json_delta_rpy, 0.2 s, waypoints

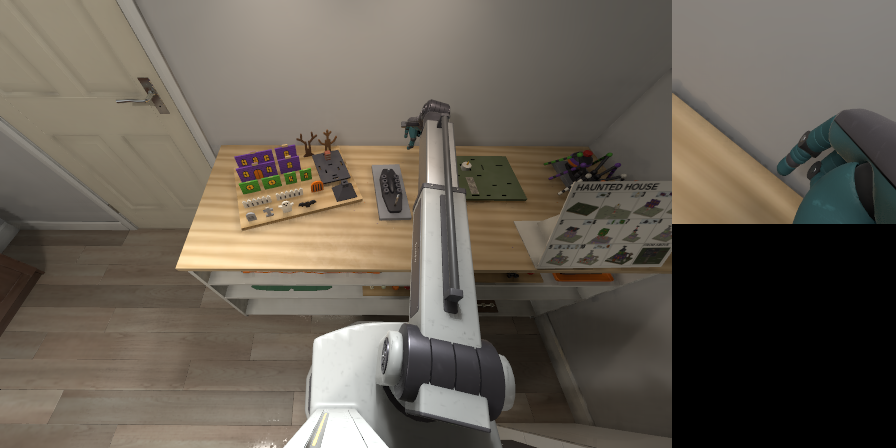R 867 -128 114, 1 0 -100, 100 2 1, 27, tips 21 14 122, 21 83 122, 6 29 74, -8 26 70, -17 29 63. Base. Head 0 57. Camera 24 170 800, 54 0 -84, 0 -100 0

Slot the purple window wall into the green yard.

{"arm": {"position": {"x": -11.2, "y": 55.4, "z": 3.0}, "rotation": {"roll": 0.0, "pitch": 0.0, "yaw": 1.5}, "thumb": {"thumb_x": -0.1, "thumb_y": 0.2, "thumb_z": 0.0}, "index": {"index_x": 0.7, "index_y": 0.3, "index_z": 0.0}, "middle": {"middle_x": 0.0, "middle_y": 0.0, "middle_z": -0.1}, "ring": {"ring_x": -0.3, "ring_y": -0.5, "ring_z": -1.8}, "little": {"little_x": 0.8, "little_y": 0.8, "little_z": 1.3}}, "base": {"forward": 0.0, "left": 0.1, "turn_left": 0.0}}
